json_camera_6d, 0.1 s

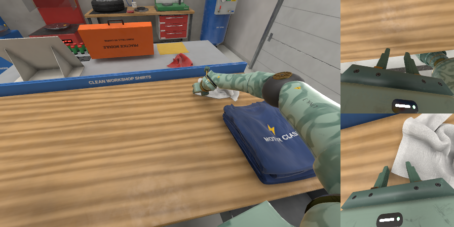R 172 -137 822, -9 6 99, 98 -16 10, 46. L -419 130 288, 0 69 73, 98 13 -12, 40. Base. Head -20 46. Camera 1339, 0 -70 -72
{"right": {"position": [0.172, -0.137, 0.822], "rotation": [-0.165, -0.985, 0.042, 0.982, -0.160, 0.097], "gripper": 0.046}, "left": {"position": [-0.419, 0.130, 0.288], "rotation": [0.181, -0.715, 0.676, 0.983, 0.132, -0.124], "gripper": 0.040}, "base": [0.000, 0.000, 0.000], "head": [-0.352, 0.800]}

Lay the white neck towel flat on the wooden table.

{"right": {"position": [0.172, -0.135, 0.824], "rotation": [-0.165, -0.985, 0.042, 0.982, -0.160, 0.097], "gripper": 0.046}, "left": {"position": [-0.419, 0.130, 0.288], "rotation": [0.181, -0.715, 0.676, 0.983, 0.132, -0.124], "gripper": 0.040}, "base": [0.000, 0.000, 0.000], "head": [-0.352, 0.800]}
